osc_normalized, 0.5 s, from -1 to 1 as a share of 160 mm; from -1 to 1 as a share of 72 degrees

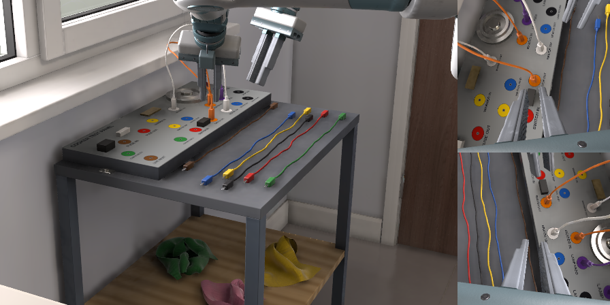R 611 -138 891, 21 41 -89, 94 -32 7, 19. L 659 18 888, 21 -44 -87, -94 -32 -7, 19. Base. Camera -83 1503 1394, 39 -84 -36, -90 -43 1

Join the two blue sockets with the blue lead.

[-0.112, -0.112, -0.023, -0.254, 0.056, 0.055, 0.71, -0.333, 0.438, 0.079, 0.263, 0.057, -0.055, 0.71, 0.000, 0.000, 0.000]
